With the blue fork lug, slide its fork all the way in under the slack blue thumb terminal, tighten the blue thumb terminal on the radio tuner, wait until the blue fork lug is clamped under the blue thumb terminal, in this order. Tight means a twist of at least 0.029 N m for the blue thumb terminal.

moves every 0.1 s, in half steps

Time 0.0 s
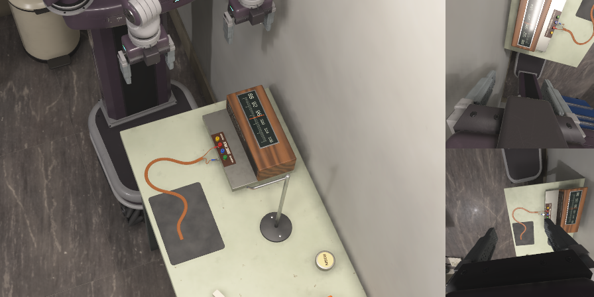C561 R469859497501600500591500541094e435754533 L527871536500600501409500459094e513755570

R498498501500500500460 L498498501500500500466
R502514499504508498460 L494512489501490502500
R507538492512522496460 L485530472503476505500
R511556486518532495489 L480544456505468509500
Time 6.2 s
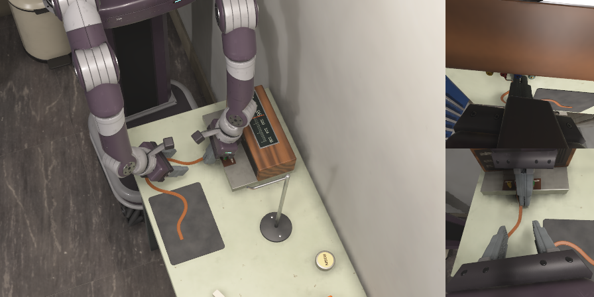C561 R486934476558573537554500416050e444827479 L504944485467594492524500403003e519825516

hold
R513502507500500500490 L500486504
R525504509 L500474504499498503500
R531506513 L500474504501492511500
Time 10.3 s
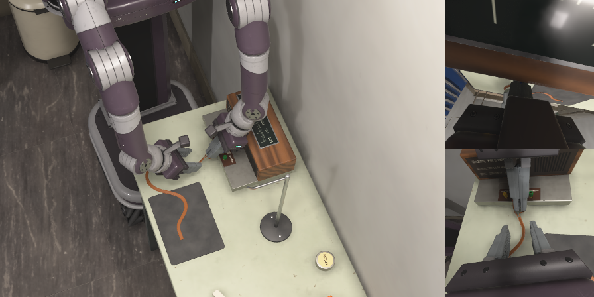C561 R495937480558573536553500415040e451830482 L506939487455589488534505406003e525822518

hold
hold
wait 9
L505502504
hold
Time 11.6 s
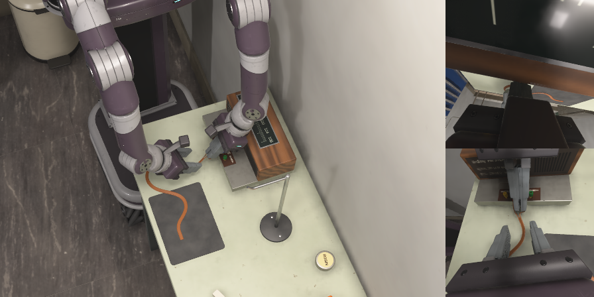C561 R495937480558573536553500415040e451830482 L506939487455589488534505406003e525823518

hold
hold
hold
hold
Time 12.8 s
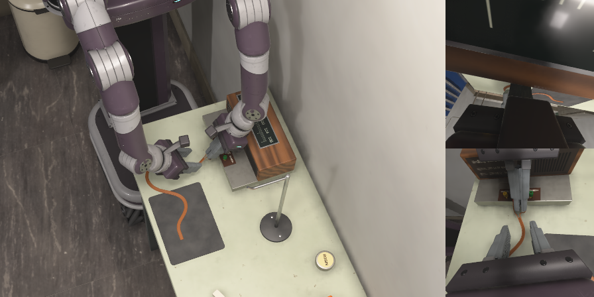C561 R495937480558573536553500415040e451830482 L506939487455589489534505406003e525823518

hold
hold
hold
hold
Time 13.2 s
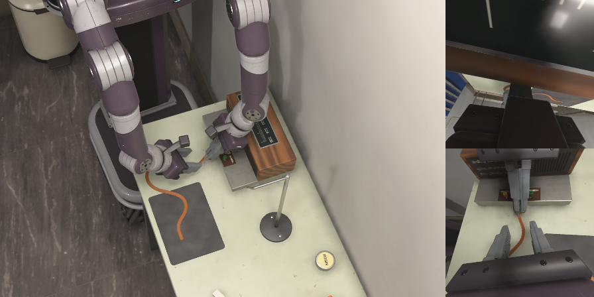C561 R495937480558573536553500415040e451830482 L506939487455589489534505406003e525823518

hold
hold
hold
hold
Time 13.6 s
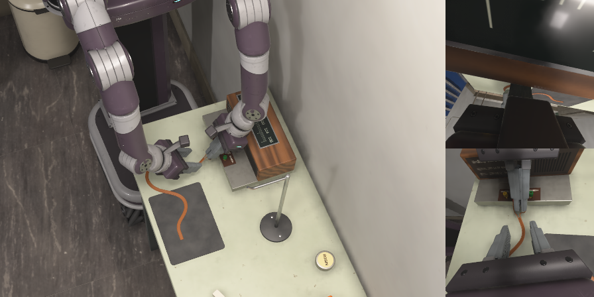C561 R495937480558573536553500415040e451830482 L506939487455589489534505406003e525823518

L504500503
hold
hold
hold
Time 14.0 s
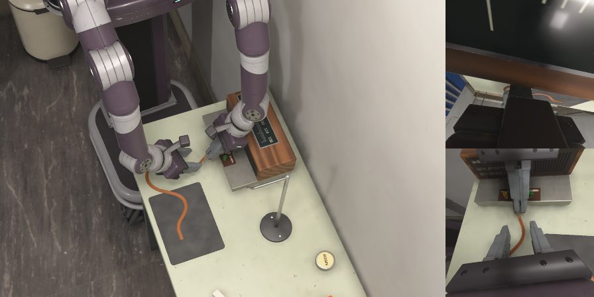C561 R495937480558573536553500415040e451830482 L506940487455589489534505406003e525823518

hold
hold
hold
L501498502
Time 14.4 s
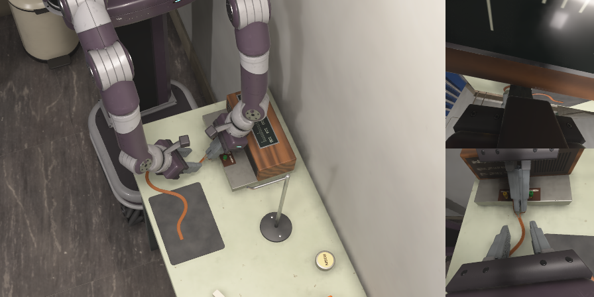C561 R495937480558573536553500415040e451830482 L506940487455589489534505406003e525823518

L500498500
hold
L500500500
L501500502
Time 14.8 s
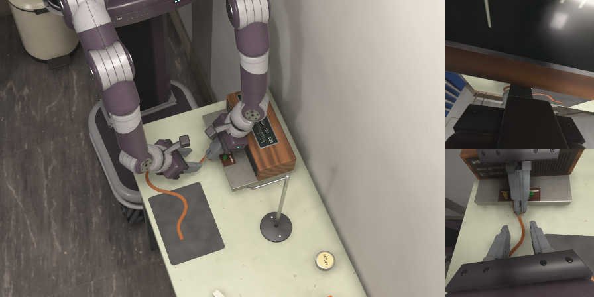C561 R495937480558573536553500415040e451830482 L506940487456589489534505406003e525823518

L504500503
hold
hold
hold
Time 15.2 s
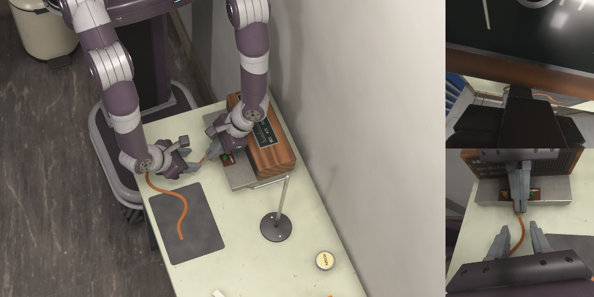C561 R495937480558573536553500415040e451830482 L506940487455589489534505406003e525823518

hold
hold
L504498503
hold
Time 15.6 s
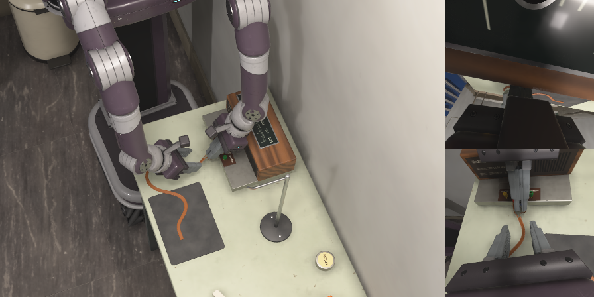C561 R495937480558573536553500415040e451830482 L506940487455589489534505406003e525823518

L504496503
hold
hold
L504496503
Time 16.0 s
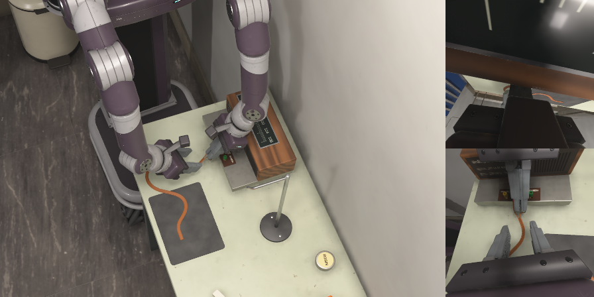C561 R495937480558573536553500415040e451830482 L506940487455589489534505406003e525823518

hold
hold
hold
L504496503
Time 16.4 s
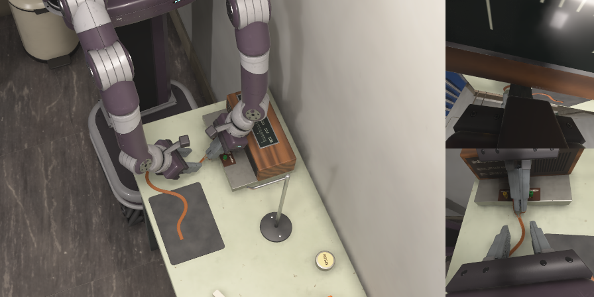C561 R495937480558573536553500415040e451830482 L506939487455589488534505406003e525823518

hold
hold
hold
hold
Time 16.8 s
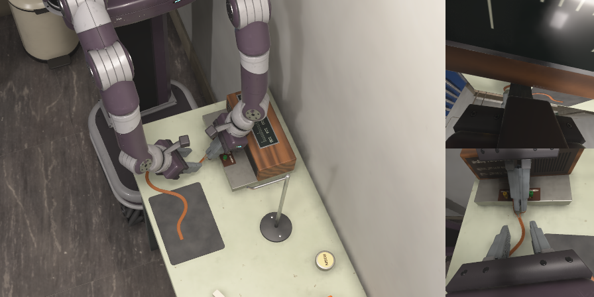C561 R495937480558573536553500415040e451830482 L506939487455589488534505406003e525823518

hold
hold
L504496503
L504494503
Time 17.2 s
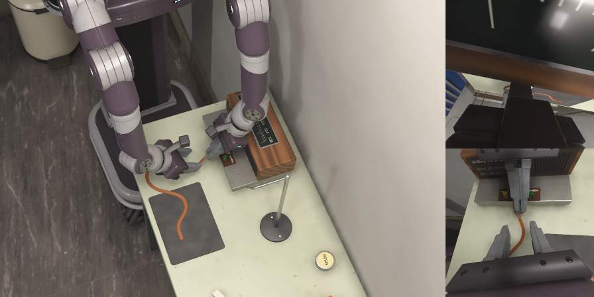C561 R495937480558573536553500415040e451830482 L506939487455589489534505406003e525823518

hold
hold
hold
hold
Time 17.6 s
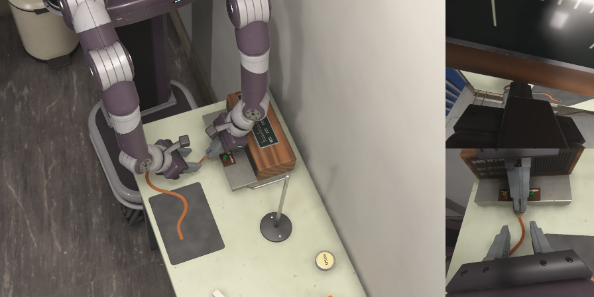C561 R495937480558573536553500415040e451830482 L506939487455589489534505406003e525822518

hold
hold
hold
L503496501
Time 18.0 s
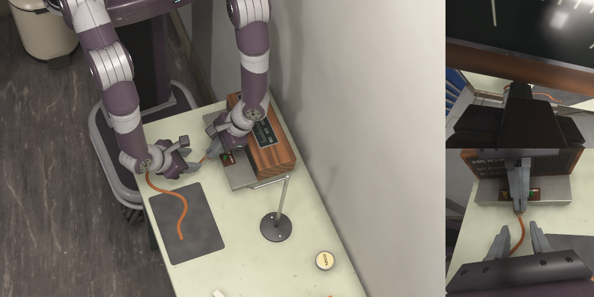C561 R495937480558573536553500415040e451830482 L506939487455589489534505406003e525822518

hold
hold
hold
hold
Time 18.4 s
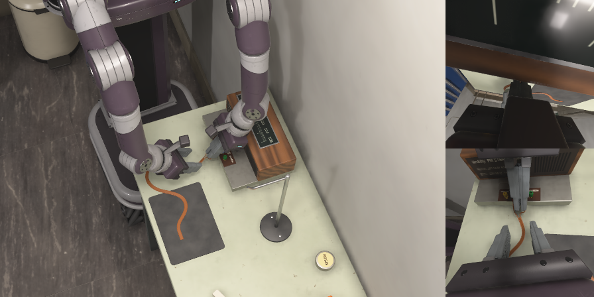C561 R495937480558573536553500415040e451830482 L506939487455589489534505406003e525822518

hold
L504496503
hold
hold
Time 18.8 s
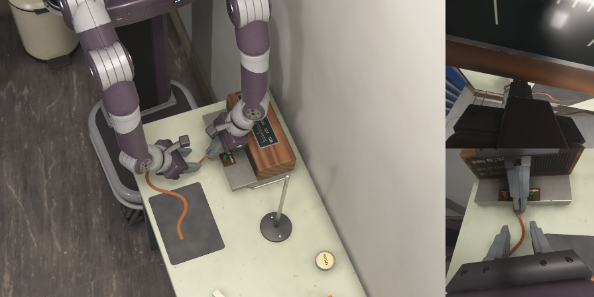C561 R495937480558573536553500415040e451830482 L506939487455589489534505406003e525822518

hold
hold
hold
L503496501
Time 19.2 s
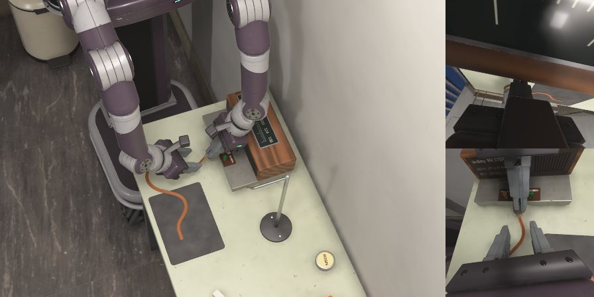C561 R495937480558573536553500415040e451830482 L506939487455589489534505406003e525822518

hold
hold
hold
hold
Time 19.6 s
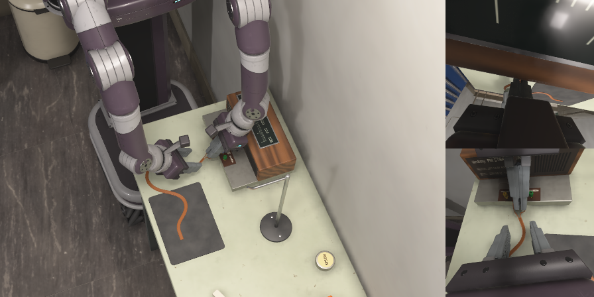C561 R495937480558573536553500415040e451830482 L506938487455589489534505406003e525822518

hold
hold
hold
hold
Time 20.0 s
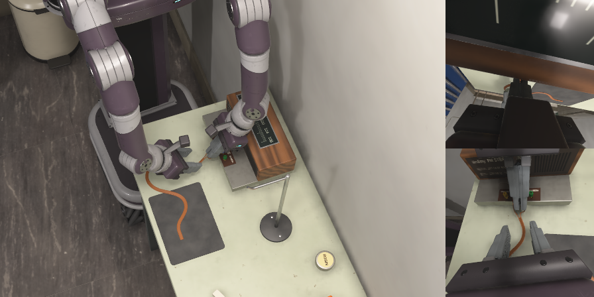C561 R495937480558573536553500415040e451830482 L506938487455589489534505406003e525822518

hold
hold
L500496500
L497496499
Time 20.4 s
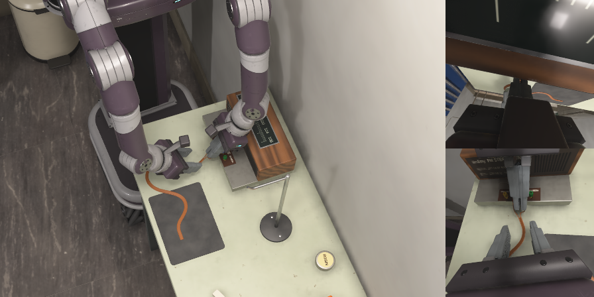C561 R495937480558573536553500415040e451830482 L506938487456589489534505406003e525822518

L496498500
hold
L502500504
L505498504
